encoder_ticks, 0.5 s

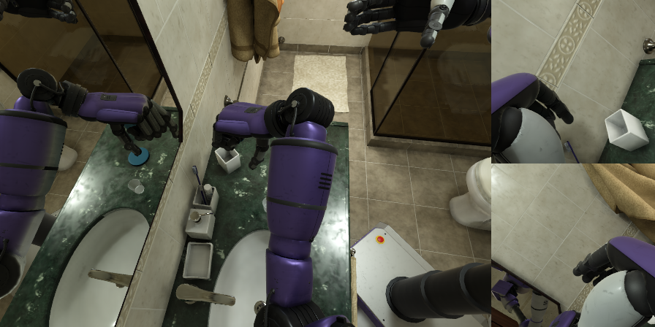R joints 24 26 -24 121 69 -41 69, 669 -5 538, -12 99 -1, 99 12 -3, 168, tips 26 -18 216, 37 182 218, 7 183 219, -22 184 213, -49 181 180. L joints 32 31 -35 113 -2 -100 42, 778 413 230, 7 33 -94, -95 -27 -16, 80, tips 27 -9 218, 27 -155 220, 11 -76 130, -17 -70 116, -37 -68 104. Torso joints 701. Camera 347 611 950, 44 -23 -87, -57 -82 -7
2317,2348,1773,3425,2834,1586,2830,168,26,-18,216,37,182,218,7,183,219,-22,184,213,-49,181,180,2412,2399,1645,3329,2020,910,2523,80,27,-9,218,27,-155,220,11,-76,130,-17,-70,116,-37,-68,104,701

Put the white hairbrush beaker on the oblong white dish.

2319,2348,1772,3424,2838,1586,2827,168,26,-18,216,37,182,218,7,183,219,-22,184,213,-49,181,180,2549,2257,1474,3064,1913,880,2434,80,27,-9,218,27,-155,220,11,-76,130,-17,-70,116,-37,-68,103,700
